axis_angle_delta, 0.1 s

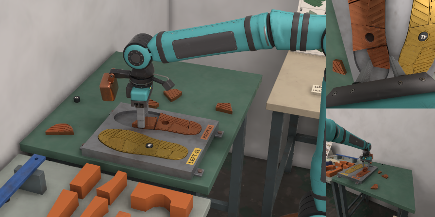R 614 105 48, 0 0 -100, -32 95 0, 49. Camera -86 1304 930, 40 -76 -52, -89 -46 -1

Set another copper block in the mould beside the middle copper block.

position: -0.1 0.0 -0.4; rotation: 0.71 0.34 0.62 0.2; gripper: 3.9
